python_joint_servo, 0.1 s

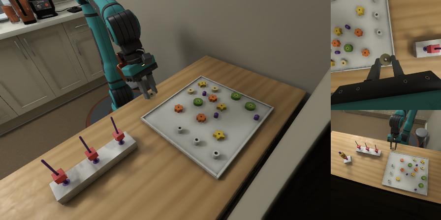R joints 10 -17 116 8 63 158, 546 -57 154, 33 6 -94, 18 -98 0, 30. Camera 974 -306 540, -58 42 -70, 63 77 -6
arm.servo_j([0.173, -0.301, 2.020, 0.135, 1.099, 2.751])
arm.gripper.move(0.030)

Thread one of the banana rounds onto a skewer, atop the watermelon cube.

arm.servo_j([0.311, -0.266, 1.929, 0.175, 1.175, 2.613])
arm.gripper.move(0.028)
